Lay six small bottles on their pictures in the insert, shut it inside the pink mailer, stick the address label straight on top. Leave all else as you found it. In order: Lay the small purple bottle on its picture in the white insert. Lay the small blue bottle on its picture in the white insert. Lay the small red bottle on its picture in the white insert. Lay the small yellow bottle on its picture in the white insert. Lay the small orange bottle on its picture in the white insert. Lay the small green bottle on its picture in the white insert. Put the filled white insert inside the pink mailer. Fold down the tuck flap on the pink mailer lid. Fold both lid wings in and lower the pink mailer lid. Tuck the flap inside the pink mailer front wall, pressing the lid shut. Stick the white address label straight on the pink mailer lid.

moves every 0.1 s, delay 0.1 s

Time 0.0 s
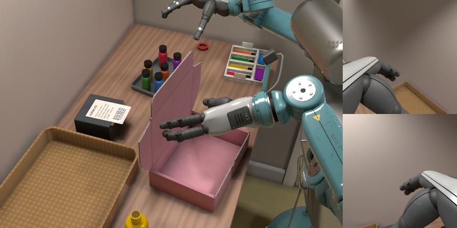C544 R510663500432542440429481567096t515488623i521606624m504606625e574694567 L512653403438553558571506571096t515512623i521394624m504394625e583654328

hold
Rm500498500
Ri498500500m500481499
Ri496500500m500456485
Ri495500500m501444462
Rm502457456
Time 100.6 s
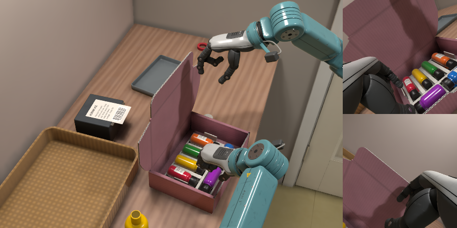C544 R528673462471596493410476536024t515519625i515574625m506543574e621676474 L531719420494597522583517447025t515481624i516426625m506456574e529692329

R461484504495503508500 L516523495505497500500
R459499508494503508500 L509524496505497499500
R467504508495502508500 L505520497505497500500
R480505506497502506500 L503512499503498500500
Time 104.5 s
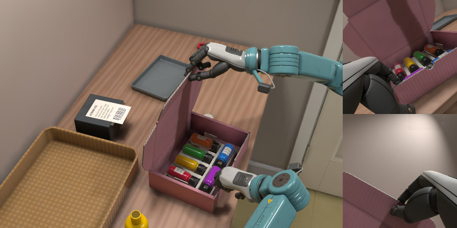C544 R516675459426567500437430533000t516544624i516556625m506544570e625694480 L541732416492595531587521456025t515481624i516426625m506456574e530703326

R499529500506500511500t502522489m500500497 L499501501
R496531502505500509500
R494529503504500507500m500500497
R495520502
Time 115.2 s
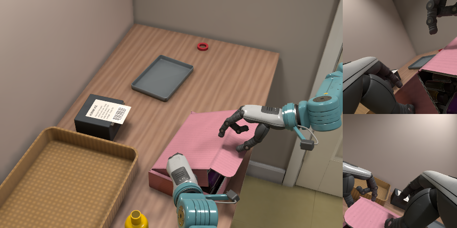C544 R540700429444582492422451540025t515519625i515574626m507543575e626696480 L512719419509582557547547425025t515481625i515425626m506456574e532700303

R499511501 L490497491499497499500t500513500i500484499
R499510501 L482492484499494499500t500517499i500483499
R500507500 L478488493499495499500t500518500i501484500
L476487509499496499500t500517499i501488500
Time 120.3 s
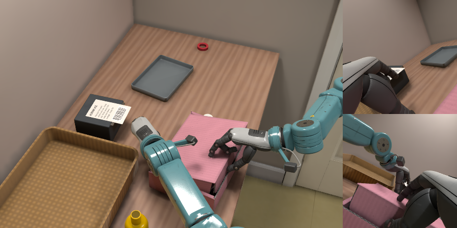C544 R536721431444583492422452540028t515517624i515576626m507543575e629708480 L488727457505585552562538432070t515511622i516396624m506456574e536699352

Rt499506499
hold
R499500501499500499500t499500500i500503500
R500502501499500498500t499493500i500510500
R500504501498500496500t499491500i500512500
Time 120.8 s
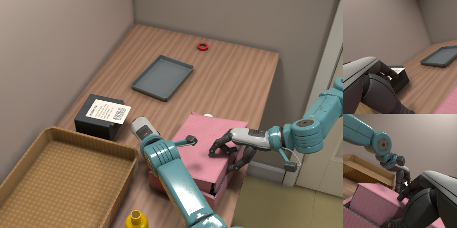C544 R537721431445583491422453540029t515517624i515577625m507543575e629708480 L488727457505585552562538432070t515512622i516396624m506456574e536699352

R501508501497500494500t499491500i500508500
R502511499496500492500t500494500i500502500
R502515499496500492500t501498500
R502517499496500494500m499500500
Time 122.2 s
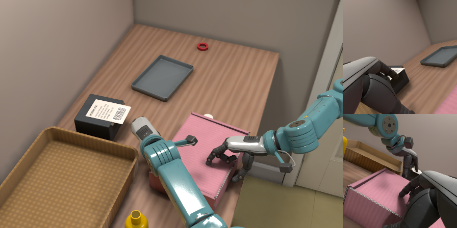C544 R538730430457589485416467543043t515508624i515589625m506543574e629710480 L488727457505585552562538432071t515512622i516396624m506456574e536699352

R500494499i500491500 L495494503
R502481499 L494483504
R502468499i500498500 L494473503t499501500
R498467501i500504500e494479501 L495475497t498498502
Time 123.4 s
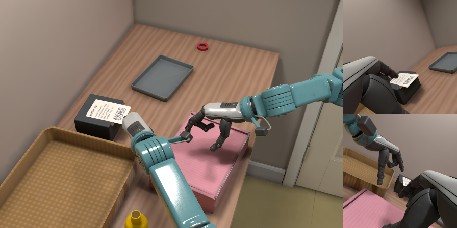C544 R522713443458590485416468543042t515508624i515585625m506543574e623698478 L484712445505585552562538432071t515512623i516396624m506456574e532692342

R496500504
R500500501500500501500
hold
hold
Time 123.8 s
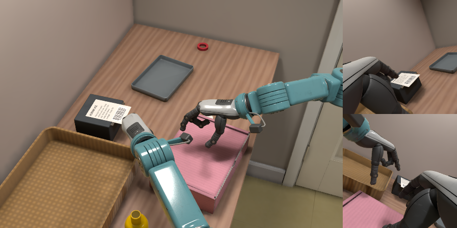C544 R520712445457589485416467543042t515508624i515585625m506543574e623698477 L484711443505585552562538432071t515512623i516396624m506456574e531692339

hold
hold
R500500499
hold
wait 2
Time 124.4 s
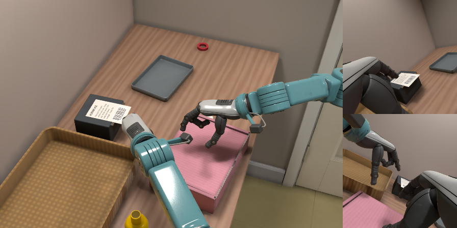C544 R520712444457589485416467543042t515508624i515585625m506543574e623698477 L484711443506585552562538432071t515512623i516396624m506456574e531692339

B501498502
B505489508
B512476517
B519463526
B524454533
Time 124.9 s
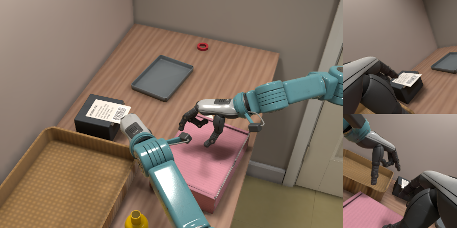C544 R519712445457589485415467541042t515508624i515585625m506543574e620698481 L483711443504585553564538433071t515512623i516396624m506456574e532692341

B526451535
B524453534
B520460529
B515472521
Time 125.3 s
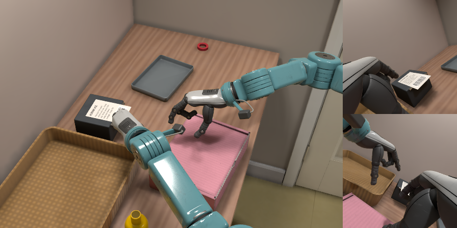C544 R512712453459589480411467532042t515508624i515585625m506543574e609698498 L476711448499585552571538440071t515512623i516396624m506456574e536692350

B508486511
hold
L500499498
hold
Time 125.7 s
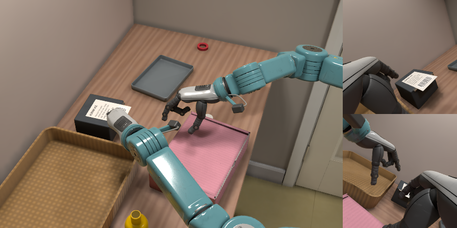C544 R509712455460589478410467529042t515508624i515585625m506543574e604698505 L473711448497585552573538443071t515512623i516396624m506456574e537692354

hold
hold
hold
R493503506503500504500t500504500i500497500
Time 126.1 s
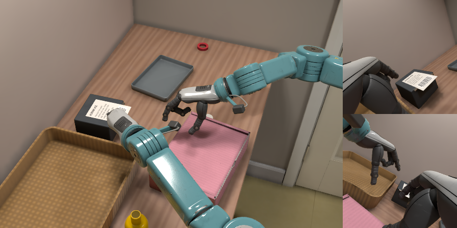C544 R509712455460589478410467529042t515508624i515585625m506543574e605698504 L474711448497585552573538443071t515512623i516396624m506456574e537692353

R484506512505501509500t500509500i500491500
R475510520506501511500t500512500i500488500
R469511524506501511500t500511500i500488500
R466512527506501512500t500509500i500495500
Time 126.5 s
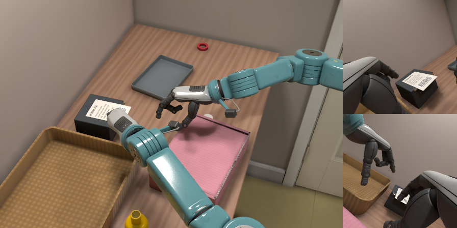C544 R501715461450585485415454527028t515517624i515576626m506543574e605701504 L474711448497585552573538443071t515512623i516396624m506456574e537692353

R466512526506501512500t500507500i500494500e495510491
R465515524506501512500t500502500e493510486
R465517521507502512500t500499500i500498500
R471518514507502512500t500505499i500493499m501500499
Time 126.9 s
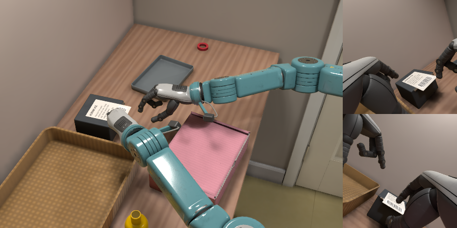C544 R486720472436577493424439523018t515524624i515570626m506543574e603706500 L474711448497585552573538443071t515512623i516396624m506456574e537692353

R479516508506501511500t500501500i500498500m501500500
R489510503t500504499i500495499
R496504500t500499500i500502500m500500501
R499500499500500501500
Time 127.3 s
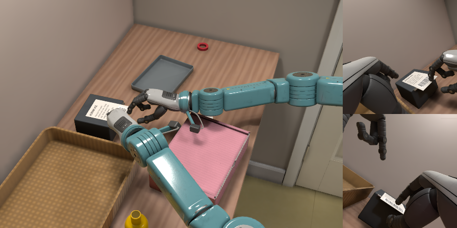C544 R478725476428569499432429519013t515526624i516566625m507543574e600712492 L474711448497585552573538443071t515512623i516396624m506456574e537692353

R500500500
hold
R495500503500501500500t500504500i499496500 L501500499t500495501i500507501
R485502506 L503500497500500499500t500489501i500512501
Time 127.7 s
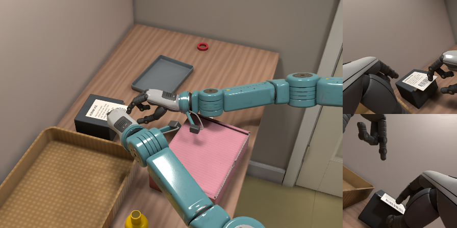C544 R478726476427569499433429519015t515525624i516568625m506543574e600713491 L474711448497585552573538443071t515512623i516396624m506456574e537692353

R479502506i500496500 L504500494501500498500t500488501i500512500
R482501505t500503500i501495500 L507499491501501498500t499487500
R489499503t500503500i501495500 L508499490501501498500t499487500i499507499
R495500502i500495500 L508498490501500498500t499487500i499511500
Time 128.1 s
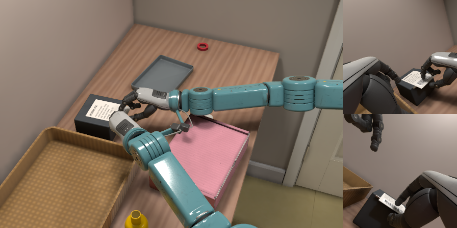C544 R471726478427569499432429520008t515530624i516563625m506543574e595709483 L476711445499585553574537443049t515498624i516410625m506456574e537692350

R497500501t500503500i500495500 L508499491501500498500t500487500i499513500
Rt500503500i500495500 L508499491501501498500t500489500i500512500
R499499500i501495500 L508499490500501498500t500490500i500512500
R499500500t500503500i501495500 L508499490500501498500t500491500i500512500
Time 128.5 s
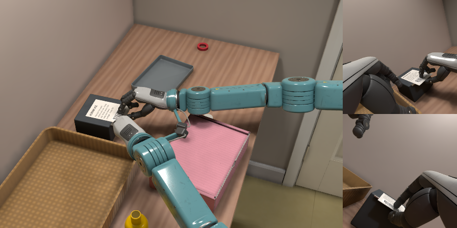C544 R470726479427569499433429520002t515533624i516557626m506543574e593707480 L479710441501584554574536443028t515483624i515424625m506456574e537693344

R498500500t500503500 L509499491501500498500t500492500i500512500
Rt500504500i500500499 L508500491501500497500t500491500i500506500
R498499500t500503499i500497499 L508500491t501491500i501506500
R499496500t501508497i501492497m500500498 L507500490501501498500t501498499i501504499
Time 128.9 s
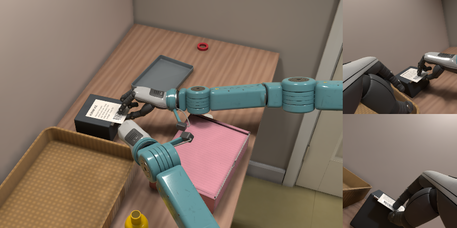C544 R470726479427569499433429520002t515533625i516555625m506543574e593707479 L483710437504583555575534443012t515473624i515436626m506456574e538693338

R500488500t501513496i502487496m500500497 L508499490501501498500t500499500i500503500
R501479500t501512496i502488495m500500497e501488514 L508499490501500498500
R504468498501501501500t501508498m500500497e503485518 L510498492501500498500t500495499i500505499
R507457497501502502500i502489496m500500497e504483520 L510499492500501498500t500499500i500501500
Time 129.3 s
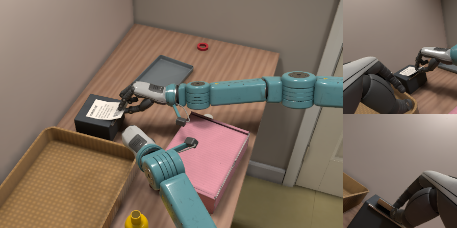C544 R469720479427568500433429520000t516540622i517550624m506543571e593704481 L486709433506583556576533443008t515471624i515439626m506456574e539694333

R511453495501503503500m500500497e506485521 L510500492500501498500t500498500i500502500
R517456490501503503500m500500497e508489522 L510501493501501498500t501495499i501504499m500500499
R527467483501503503500t501508498m500500497e511498524 L511501494501500498500t500501500i500499500m500500501
R537482477502503504500i502489496m500500497e515509525 L512501496501500498500t500499500i500497500
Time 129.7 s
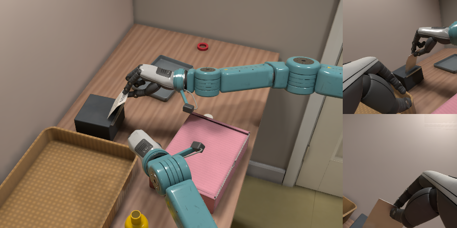C544 R475701475425565504437426521000t516539623i517550625m506543568e595698490 L491709430509582557576531443001t516466624i516443625m506456573e540694328

R543497475502503504500e516517522 L512502497500501498500m500500501
R544505474501503504500m500500497e514520517 L511503499500501498500t500500501
R545507473501503503500t500509497i501488495m500501498e512519512 L511503501501500498500
R545509473501503503500e510518507 L511504504501500498500
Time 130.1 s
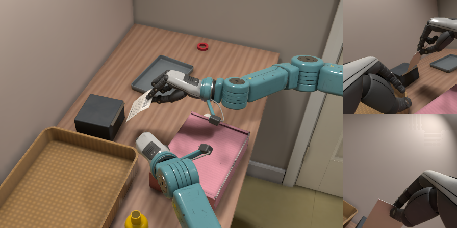C544 R493699465421561509442422522000t516539623i518550625m507543564e602703499 L496710429512581557577529443004t515467624i516440625m506456575e541694324

R545508473501503503500e508517503 L511504505501501498500
R545508473501503503500e505516500 L511504506501501498500
R544509473502503503500e503516497 L510505506501500498500
R544509473502503503500e501516493 L510504506501500498500
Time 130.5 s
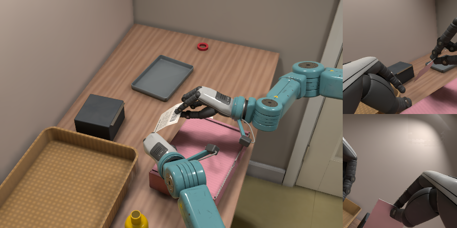C544 R512702454419557514447419523000t515539623i517549625m506544564e605711501 L500712431514580558577528443004t515467625i516440625m506456575e541695324

R540507475501503504500e499514490 L509504506501501498500
R532507480501503504500e498511489 L507504505500501498500
R521505487501503503500 L504503503500500498500
R510502493
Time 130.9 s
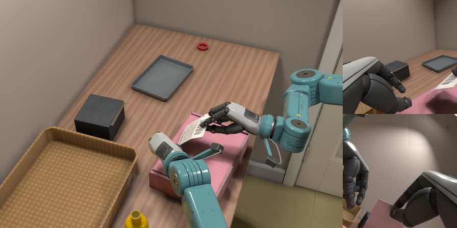C544 R527705445416552518452415524000t515539623i517549625m506544564e605716498 L504713433517579559577526442004t515467625i516440625m506456575e541696324

R502501497 L501500500
hold
hold
Rt502510497m500501499
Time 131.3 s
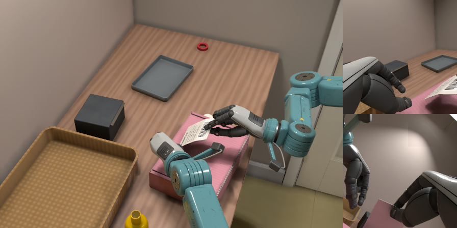C544 R528705444416551519453415524000t515539623i517549625m506544564e605717497 L504713433517579559578526443004t515467625i516440625m506456575e541696324

hold
R500502500498501501500 L500501501
R500505500493504503500 L501502504
R501510499491505504500 L503503506
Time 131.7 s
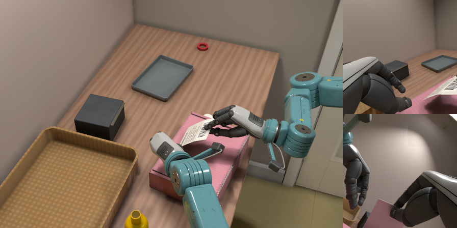C544 R528705444416551519454415527000t516539623i517550625m506545563e605718496 L504714434517579559578526443004t515467625i516440625m506456575e541696324

R503515499492504504500 L503503507e499499503
R506519497495503503500 L503503507e498497505
R511522495 L503502507
R514524493e506512498 L503503507
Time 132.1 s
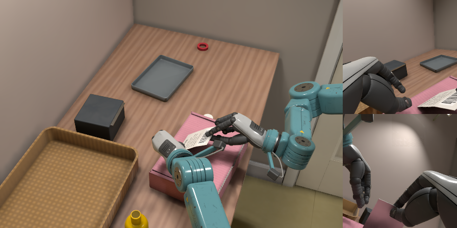C544 R530712443415549519460416537000t516539623i517550625m506545563e606724493 L505715437517579559578526443004t515467625i516440625m506456575e540696326

R514526493 L503503507
R510521495 L502503505
R505511498
hold
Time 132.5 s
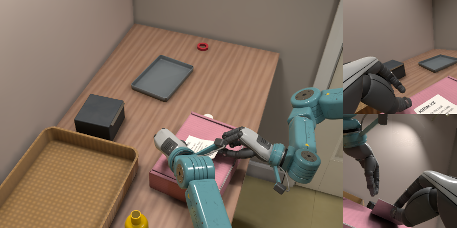C544 R535721441415548519461416537000t516539623i517550625m506545563e609730491 L506716439517579559578526443004t515467625i516440625m506456575e540696328

hold
hold
L504503506
R499500500501500499500 L508506513
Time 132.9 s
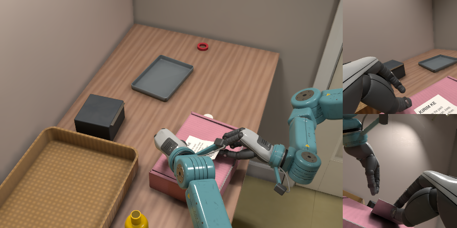C544 R535721441415549519460416537000t516539623i517550625m506545563e609730491 L507716439517579559578526443004t515467625i516440625m506456575e540696328

R499501500502501499500 L512510520
R500501500 L514512524
L513511522
L510508517
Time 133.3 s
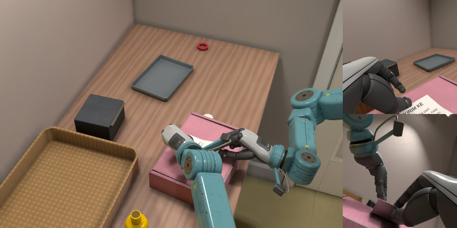C544 R535722441415549521460416536000t516539623i517550625m506545563e609730491 L512720448517579559578526443004t515467625i516440625m506456575e539699334

L505504509
hold
L500500500
hold
hold
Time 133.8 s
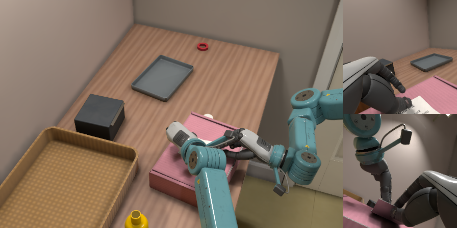C544 R535722441415549520460416536000t516539623i517550625m506545563e609730491 L514722451517579559578526443004t515467625i516440625m506456575e539701337

R500501500502499499500t501505498i501494498 L500503500
R500500500503498498500t499500500i500499500 L500506499
R500500500t500499500i500501500 L500509499
Rt500498500i500501500 L500510499
R499501500501500500500t500498500i499503500 L499511498
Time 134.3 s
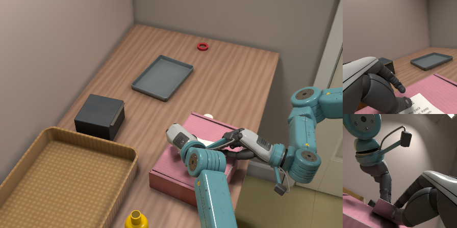C544 R535722441416550520458416533000t515538624i517550625m506545563e609729492 L514724451517579559578526443004t515467625i516440625m506456575e539702337

R498501500t501498500i499508501 L499512498
R498501500500500500500t500492500i498513499m500499504 L499511499t497501500
Rt500490501i498516500m500498507 Lt495503500
Rt501490500i499510499m500498507 Lt494504500
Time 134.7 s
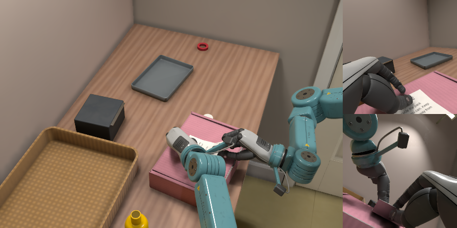C544 R535722441416550521458415533000t515535624i516554626m506545563e609729492 L514726450517578560578526443001t519464624i516440625m506456575e539703336

Rt501492500i499505500m500500506 Lt493505501
R502501499m500500505 Lt492505501
R504501498i500499500m500500502 Lt491505501
R506500497t501499500m500500502 Lt490506501
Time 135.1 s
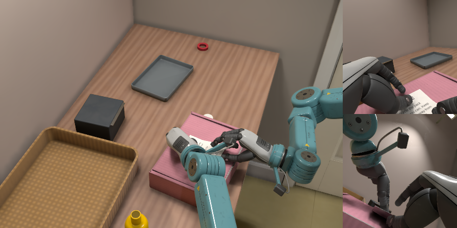C544 R535722441416550521458415533014t515524624i515564625m507543572e609729492 L514726450518578560578526443002t519465623i516440625m506456575e539703336

R507499496t501500500 Lt490506501
R508499495t501501500e498499499 Lt489506501
R510498494t501502500e499500498 Lt488506501
R512499494t500504500e503507495 Lt488507501
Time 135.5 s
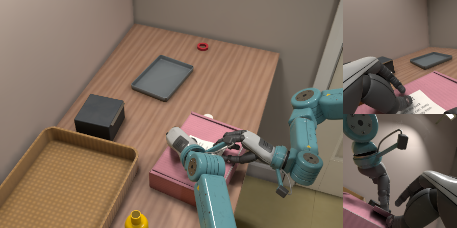C544 R537722440416549521458415533014t515524624i515563625m507543573e609730491 L514725450518578560578526443002t518465623i516440625m506456575e539703336

R515501493t500505500m500500501e507515492
R511501495t500505500e506512494 Lt488508501
R504501498
Lt487509501
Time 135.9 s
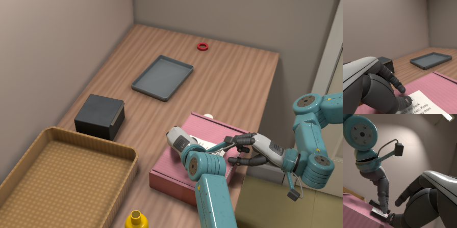C544 R543722437416550520458415533009t516529624i515563625m507543574e611734489 L514725450518578560578526443002t517465624i516440625m506456575e539703336

hold
Rt499500500 Lt487509501
Lt487510501
hold
R498501500 Lt486510501
Lt486511501
R498500500
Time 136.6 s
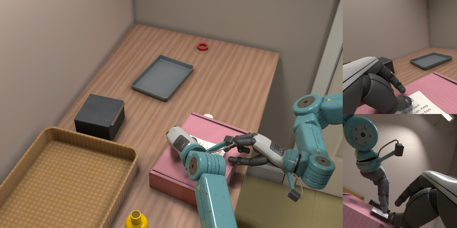C544 R543722437416550521458415533007t515531624i515563625m507543574e611734489 L514725450518578560578527443003t516466624i516440625m506456575e539703336

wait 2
Lt486512500
R499497500t500493500i500507500 L498507498
R499490500t500488500i500512500 L498500498e499494500
R500485506t500483500i500517500 L505494496t486512500
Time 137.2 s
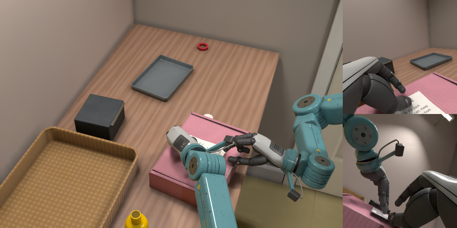C544 R543721437416550521458415533009t515530624i515564625m507543574e611734489 L514725450518578560578526443003t515466625i516440625m506456575e539703336

R503484517t500484500i500516500e507500512 L519493492
R505487526e516504519 L525498490t494506499
R506491531e519501525 L520506492t498501499
R506494532e519496528 L510511494t502498499
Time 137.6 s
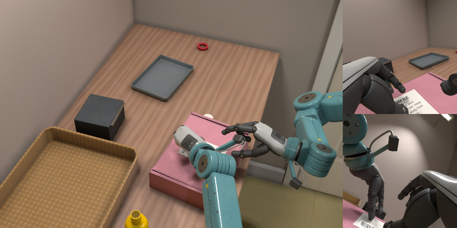C544 R544715443416550520458416533036t515512624i515582625m507543574e613734493 L520723448517579559578526443013t502476624i516440625m506456575e539701333

R506496532e520493529 L504515497t503498500
R505497529e519493526 L501515498t504500501
R504498524e516494520 L500514500t504502502
R501499516 L499508502t505504502
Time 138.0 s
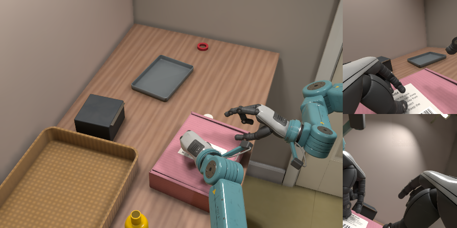C544 R547713455416550520458415533039t515510624i515584625m507543574e621731504 L522724445517579560578527443004t508467623i516440625m506456575e540703330

R499498508 L500500505t506505503
R498497503 L495494510t506506503
R498495502 L483490514t506504502
R497495501 L477494512t502498500
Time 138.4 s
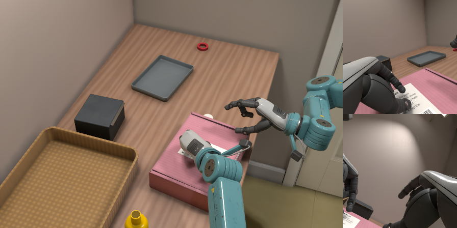C544 R547712460416550520458415533039t515510624i515584625m507543574e624730508 L522724447517579559578525443007t514470625i516440625m506456575e540702332

R496495501 L481505508t500496499
R497495501 L489512504
R497495501 L495513500t499498499
R497495502 L498509499
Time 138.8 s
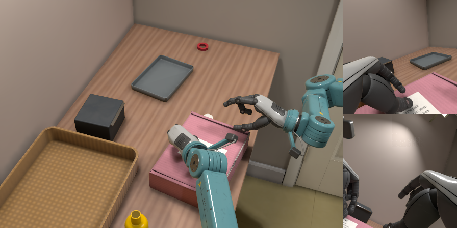C544 R545709460416550521458415533039t515510624i515584625m507543574e623729508 L514725450518579559578525443005t516468625i516440625m506456575e539702337

R497496502 L499508499t497500500
R497496502 L499504500
R496495502 L500498502t494501500
R496495502 L506493499t494502500e499494498
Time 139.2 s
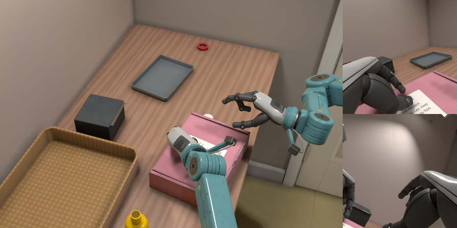C544 R545707461416550521458415533039t515510624i515584625m507543574e622728508 L514725450518579559578526443003t519466624i516440625m506456575e539703336

R497495501 L517490493t495502500e501494489
R498494501 L530491485t499501500e503498482
R498494501 L539496481t501500500e506503477
R497495502 L535503482t502500500e506506480
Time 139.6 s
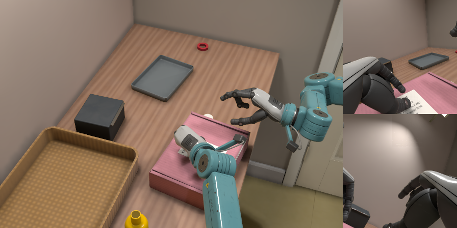C544 R543705462416550521458415533039t515510624i515584625m507543574e621726508 L521722447517579559578526443005t513468624i516440625m506456575e539701333

R497495501 L523509488e505507487
R497496501 L511514494
R497495501 L503513497
R497495502 L500509497
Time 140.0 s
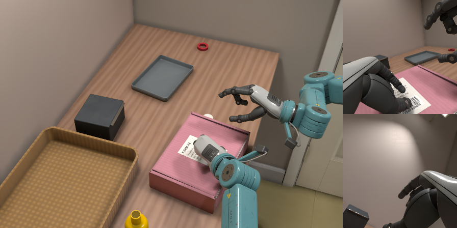C544 R542703462416550521458415533039t515510624i515584625m507543574e620725508 L531725442517579559578526443005t515468624i516440625m506456575e542704327

R496495502 L499508499
R496496502e498494502 L499500501t497503501
R498496501 L500488503t496504501
R499498501 L501482503t495504501
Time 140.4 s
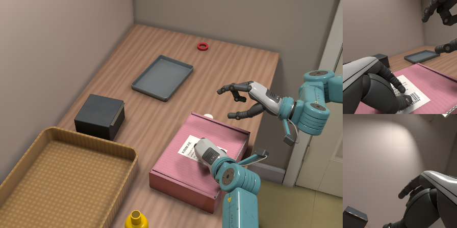C544 R541701463416550521458415533039t515510624i515584625m507543574e619723508 L531726441517579559578526443002t518465624i516440625m506456575e542704326

L501487502t499501500
hold
Lt501499500
R500500500
